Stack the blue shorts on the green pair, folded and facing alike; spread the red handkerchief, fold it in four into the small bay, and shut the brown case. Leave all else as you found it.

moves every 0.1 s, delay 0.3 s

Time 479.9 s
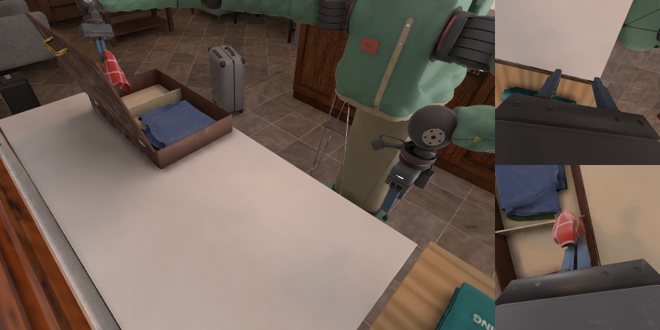C542 R357624543520584450429477434003e465579617 L590638372495600495572507569058e711555337

R482511506499494504500
R484510506499494504500
R486509507499494504500
R488508507499495504500
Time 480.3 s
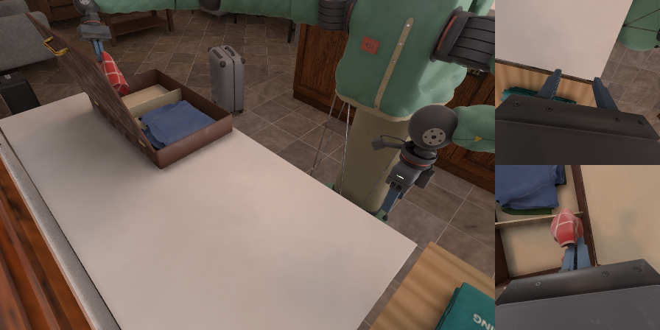C542 R352627545520584450434474430003e462580612 L590638372495600495572507569058e711555337

R491508507499496503500
R493509507499497503500
R495509505499497503500
R496508504
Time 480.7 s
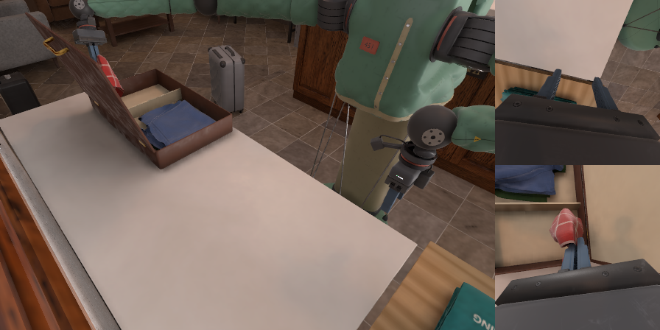C542 R345632548519584450441469425003e459582605 L590638372495600495572507569058e711555337

R498507503500498501500
R500507502500499501500
R503507502
R506506503500501501500
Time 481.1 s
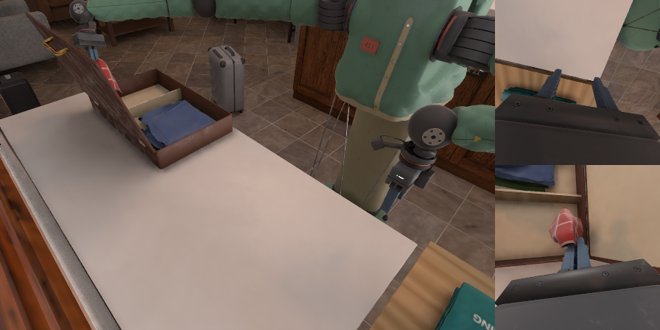C542 R343636550519584450444467424003e458584601 L590638372495600495572507569058e711555337

R509506505
R511506506500502501500e504500509
R512506506501502501500
R512505507501502502500
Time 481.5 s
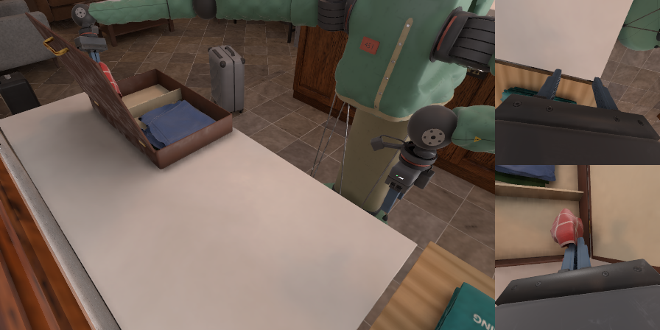C542 R344640551518585450444467424003e459585605 L590638372495600495572507569058e711555337

R513505505501502501500
R512505505501503501500
R512505504501503501500
R513505504501502501500
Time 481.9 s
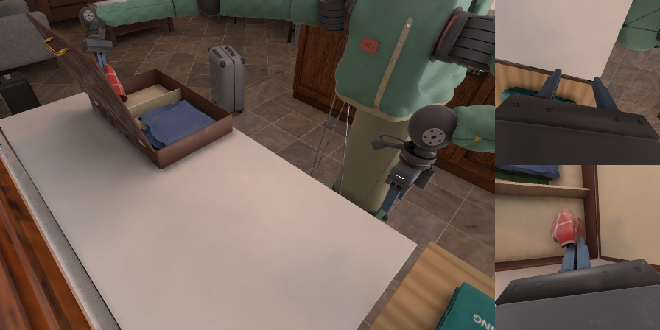C542 R349643553515585450442467426003e463584614 L590638372495600495572507569058e711555337

R514505504502502501500
R514504503502503501500
R515504503501503501500
R516504502501503502500
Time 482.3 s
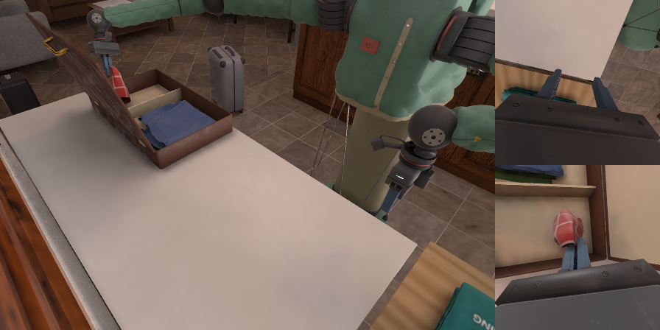C542 R353646555512587451440467427003e467583621 L590638372495600495572507569058e711555337

R516504502501503502500
R516503502502503502500
R516503502502504501500
R516503501501504501500
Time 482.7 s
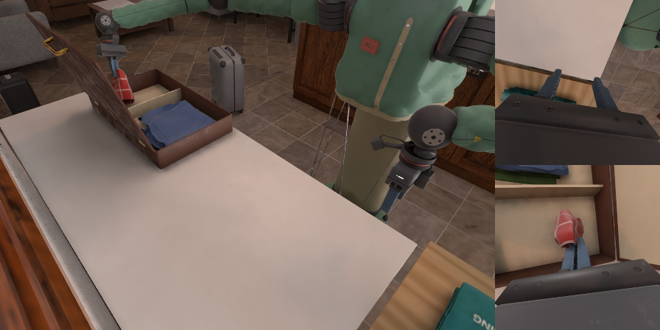C542 R359649556507588453437467429003e472582629 L590638372495600495572507569058e711555337

R511501501
hold
hold
hold
